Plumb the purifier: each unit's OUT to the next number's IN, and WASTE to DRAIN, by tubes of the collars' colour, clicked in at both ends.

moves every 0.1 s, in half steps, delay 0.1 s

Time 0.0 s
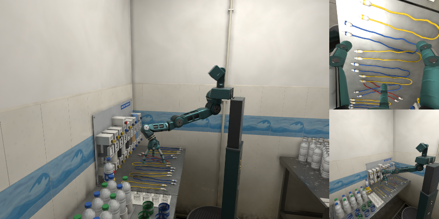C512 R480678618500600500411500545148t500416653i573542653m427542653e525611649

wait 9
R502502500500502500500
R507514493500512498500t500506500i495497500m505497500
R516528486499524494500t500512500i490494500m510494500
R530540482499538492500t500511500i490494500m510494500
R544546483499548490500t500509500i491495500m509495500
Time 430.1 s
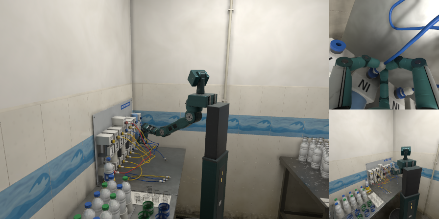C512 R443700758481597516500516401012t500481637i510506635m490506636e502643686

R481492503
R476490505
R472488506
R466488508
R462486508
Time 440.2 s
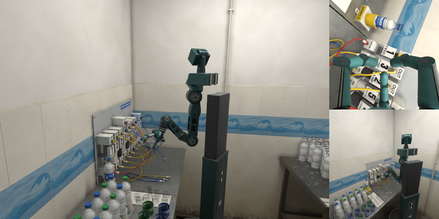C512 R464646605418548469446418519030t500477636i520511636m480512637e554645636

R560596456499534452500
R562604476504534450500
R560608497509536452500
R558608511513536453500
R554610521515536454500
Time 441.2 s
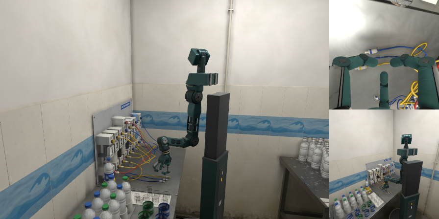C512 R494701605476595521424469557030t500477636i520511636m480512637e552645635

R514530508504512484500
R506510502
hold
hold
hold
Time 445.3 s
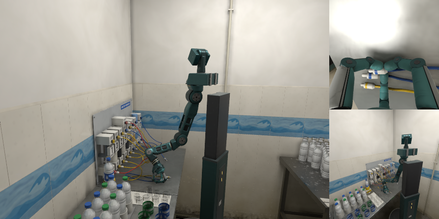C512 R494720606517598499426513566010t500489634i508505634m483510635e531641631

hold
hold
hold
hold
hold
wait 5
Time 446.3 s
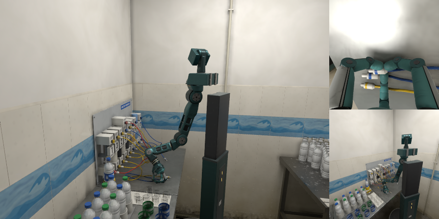C512 R494720606517598500426513566010t500489634i508505634m483510635e531641631

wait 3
R521482496508512501500
R545458495516524502500
R575434503527538503500
R590420518535546499500t500513490m526485481
R590424533540552497500
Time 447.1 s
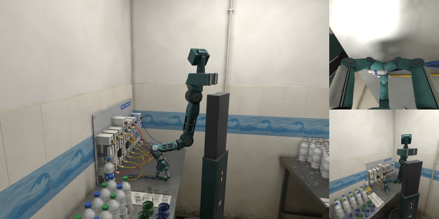C512 R507708607518598513444499583009t500490634i508504634m483510635e549645635

R577438545540554497500
R559454551540554497500t500513489i482490483
R546464556543552496500
R535474560543552496500
R528480564543552501500
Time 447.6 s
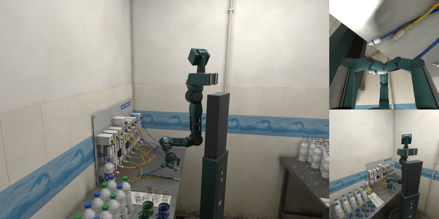C512 R522696621532588535486468594009t500490635i508504634m483510636e563644640

R521486569544552503500t500510492i485491487m523487485
R517488572544550503500
R512488574546548504500t500512490i483490485m525485482
R511486578546548504500t500514488i482489482m527484479
R509482582547546507500
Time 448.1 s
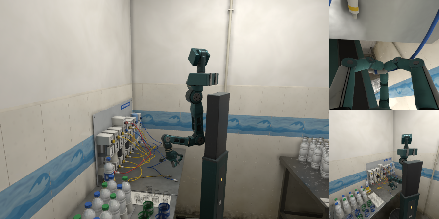C512 R527692640549572549526435571009t500490635i507504634m483510636e568644639

R510476584547546507500
R512468585548546509500
R512462585547546511500
R514452586547544513500
R516442587546544515500
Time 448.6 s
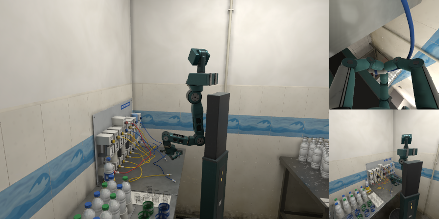C512 R531683662566556550553418523009t500490635i507504634m483510636e568644636

R517430583545544517500
R518422581546544519500
R518414577548542520500
R512406574548540520500
R503396571551536523500
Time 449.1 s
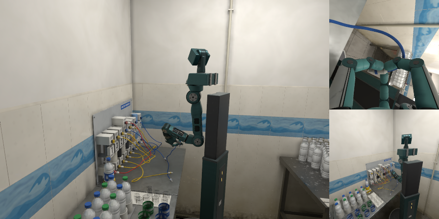C512 R537663682575550543564430468009t500490635i507504634m483510636e564644634

R493390564552532526500
R480384559553528529500
R469380552552526531500
R459376546551522532500
R453372539551520534500
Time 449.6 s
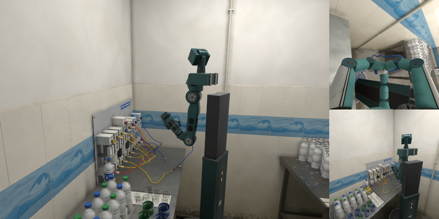C512 R532633696573551545563472428009t500490635i507504634m483510636e545644640

R449368533548518535500
R452368527545516538500
R456364523544516540500
R462364519544516540500
R470360515541514541500
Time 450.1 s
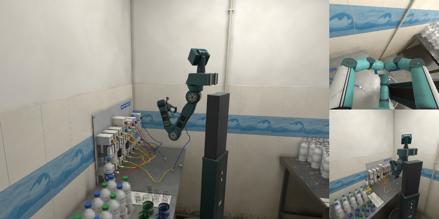C512 R520599703563555555551525418009t500490635i507504634m483510636e515634650

R477360514539512540500
R485358511539512540500
R492358508539510540500
R499358502539506542500
R504358500539504542500
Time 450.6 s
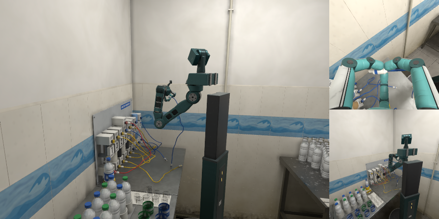C512 R516563706548554569526567430009t500490635i507504634m483510636e488610655

R510358496539502542500
R514358493541500543500
R517360490540498545500
R520362489540496545500
R524362489541496543500
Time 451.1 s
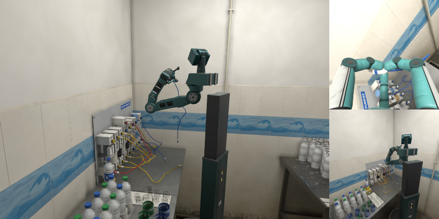C512 R520527705528543586493590458009t500490635i507504634m483510636e473577654

R524370489539496542500
R521394491532498533500
R514426493523498523500
R505462498
R500486500505500504500
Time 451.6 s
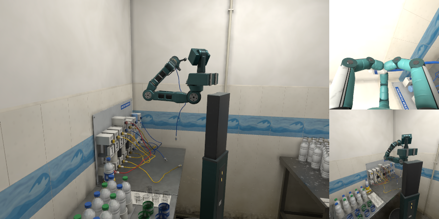C512 R524503703517526595470593479009t500490635i507504634m483510636e470557651

hold
hold
hold
hold
hold
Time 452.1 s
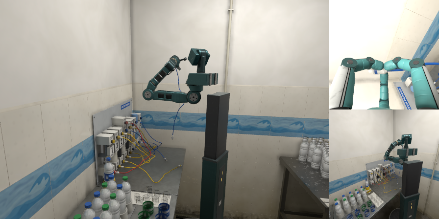C512 R524503703517526595470593480009t500490635i507504634m483510636e470557651

R502502501
hold
hold
hold
hold
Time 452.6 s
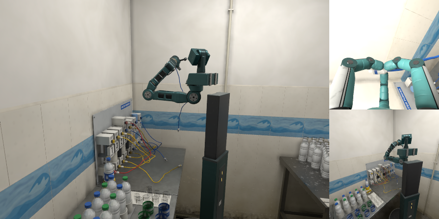C512 R524503703517526595470593480009t500490635i507504634m483510636e470558651

hold
hold
hold
hold
hold
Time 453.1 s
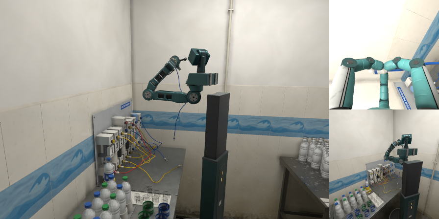C512 R524503703517526595470593480009t500490635i507504634m483510636e470558651

hold
hold
hold
hold
hold
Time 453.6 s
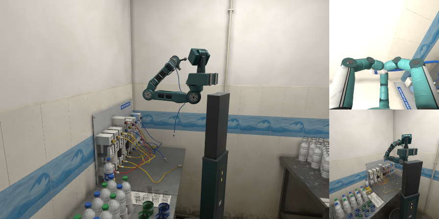C512 R524503703517526595470593480009t500490635i507504634m483510636e470558651

hold
hold
hold
hold
hold
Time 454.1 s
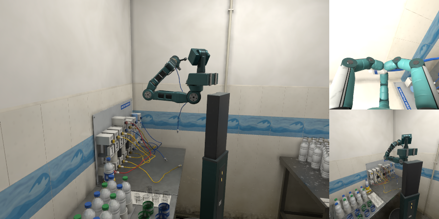C512 R524503703517526595470593480009t500490635i507504634m483510636e470558651

hold
hold
hold
hold
hold
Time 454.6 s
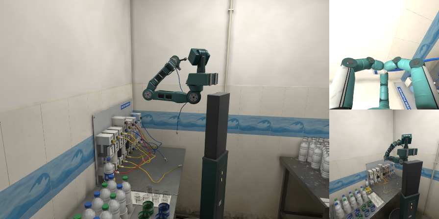C512 R524503703517526595470593480009t500490635i507504634m483510636e470558651

hold
hold
hold
hold
hold
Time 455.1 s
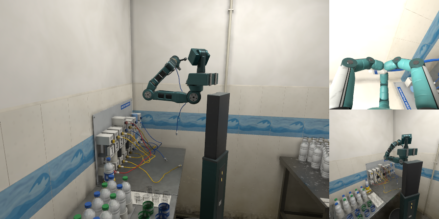C512 R524503703517526595470593480009t500490635i507504634m483510636e470558651

hold
hold
hold
hold
hold
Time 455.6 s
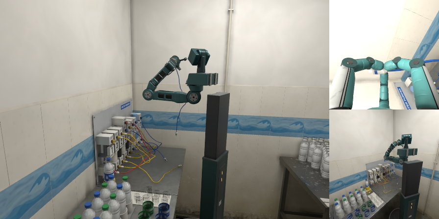C512 R524503703517526595470593480009t500490635i507504634m483510636e470558651

R500498504501498498500
R497496529504492491500
R494492560508486482500
R494488593512478470500
R495486611515470463500
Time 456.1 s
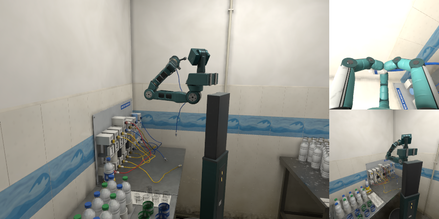C512 R522501713511519598483597483009t500490635i507504634m483510636e476559671

R498488610516466457500
R502492598515464454500
R504502578514462452500
R507514557513460449500
R506530537513456449500
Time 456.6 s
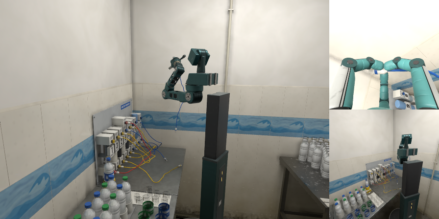C512 R522500737487508599527596496009t500490635i507504634m483510636e518566714

R503546523511452453500
R505560504508448460500
R507572483505442467500
R511576459500436478500
R514578436493432491500
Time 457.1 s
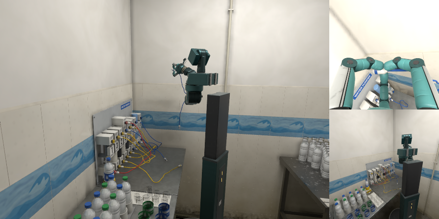C512 R523516736448512585554582521009t500490635i507504634m483510636e566583718

R511574422485434500500
R507570421478436506500
R501566425471438507500
R500564433466442509500
R498562443466448509500
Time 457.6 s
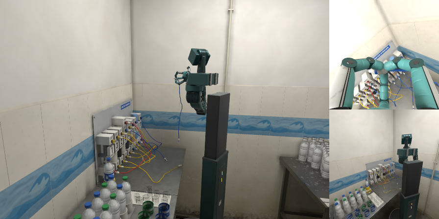C512 R524534716412522543536589529009t500490635i507504634m483510636e584603704

R501564455466452509500
R502570470467462506500
R504578486468474499500
R500590504470486494500t500512490i483490485m525485482
R500604520470498488500t500513489i482490483m526485480
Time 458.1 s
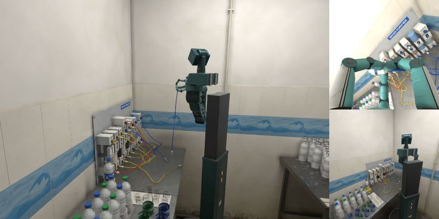C512 R524554709404525509526596510009t500490635i507504634m483510636e578620692

R502614531470508483500t500514488i481489482m527484479
R503622538472514479500
R504626543471516475500
R505628541472518473500
R501632539472520473500
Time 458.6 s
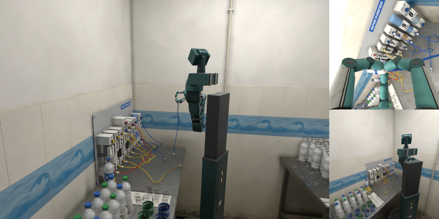C512 R525585718411544510542589482009t500490635i507504635m483510636e571632678

R498632536472518473500
R494634530472518473500
R489632526473518471500
R487634521471516471500
R484634517473516471500
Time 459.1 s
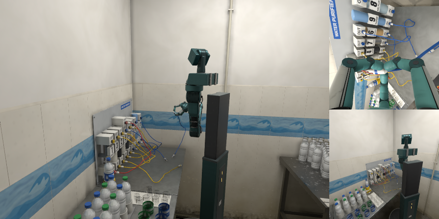C512 R524621726425566509555569454009t500490635i507504635m483510636e563639666

R485636515473516471500
R486636514473516471500
R489616511476514475500
R493586506484510480500
R497550503492506488500
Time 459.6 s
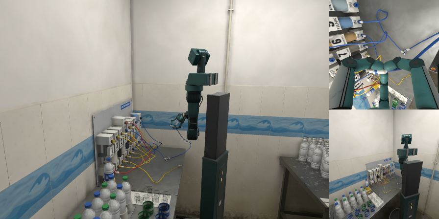C512 R521652729442581500561544435009t500490635i507504635m483510636e558642658

R499522502496504494500
Rt500511491i485491486m524486484
Rt500509492i487492488m522487486
hold
hold
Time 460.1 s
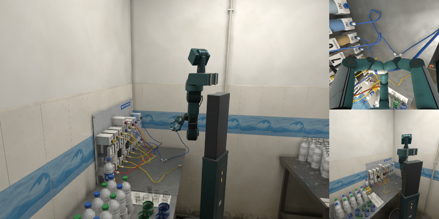C512 R521655729444583499561541433009t500490635i507504635m483510637e557642658

hold
R498498499
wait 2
R500498500
B505500497
B517500488
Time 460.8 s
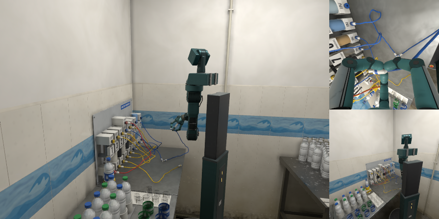C512 R521655729444583500561541433009t500490635i507504635m483510637e557642658

B534499478
B548499474
R490506511 B556500472
B557500470
B551500469
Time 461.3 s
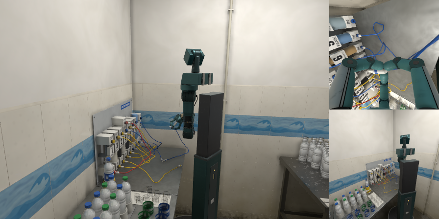C512 R517654747444582506554542427009t500490635i507504635m483510637e543642675

B539500475
R514494487 B524501485
hold
hold
R501498494502500500500
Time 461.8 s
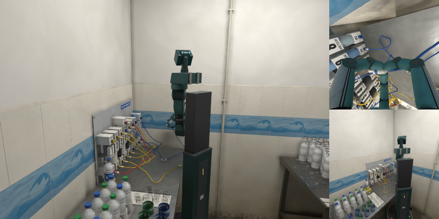C512 R513655759444583509549541423009t500490635i507504635m483510637e537642683

hold
hold
hold
hold
hold
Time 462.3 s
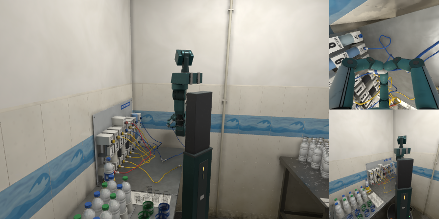C512 R513655760445583509549541423009t500490635i507504635m483510637e537642683

hold
hold
B500500500
R495502503
R482514508499500496500
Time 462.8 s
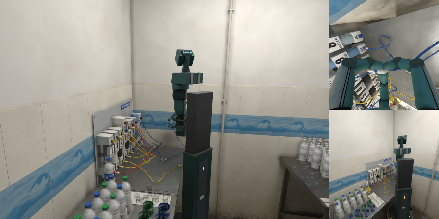C512 R513655759444583509549542423009t500490635i507504635m483510637e537642683

R461532516499500494500
R433552526501500488500
R412568535500502484500t500510492i486492487m523487484
R399576538500502482500t500512490i484491485m525485481
R399576536502502482500t500514489i482490483m527484479
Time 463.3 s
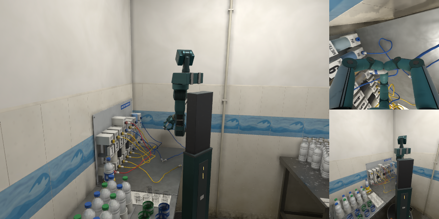C512 R499667765453588509552536423009t500490635i507504635m483510637e531642684

R400576532504502482500t500514488i481489481m528484478
R401576529506502481500
R400576526508502481500
R398576526508502481500
R396572532508502481500
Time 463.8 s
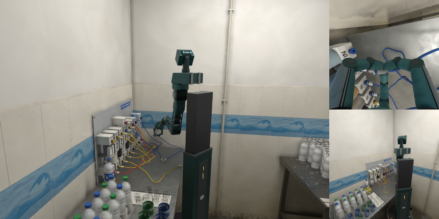C512 R474687774468594512557529423009t500490635i507504635m483510637e521639691

R397568538508502481500
R415552538507502485500
R440534529504504493500
R469516518
hold
